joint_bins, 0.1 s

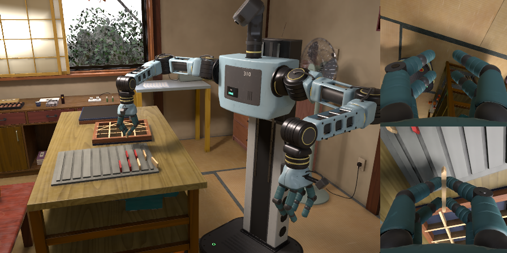R joints 101 81 -110 107 89 -79 68, 431 -394 84, 3 2 -100, 74 -67 1, 0, tips 19 -7 129, 19 8 130, -19 8 130, -19 -7 130. L joints 55 85 -60 97 -96 86 4, 424 483 89, 0 5 -100, 99 -14 0, 24, tips 19 20 131, 19 -20 131, -19 -20 130, -19 21 131. Torso joints 623. Base. Camera 1133 915 587, -60 -74 -31, -77 63 0

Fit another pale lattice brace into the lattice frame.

127 144 130 133 126 126 129 0 128 128 128 128 128 128 128 128 128 128 128 128 128 128 128 128 128 128 128 56 128 128 128 128 128 128 128 128 128 128 128 128 128 128 128 128
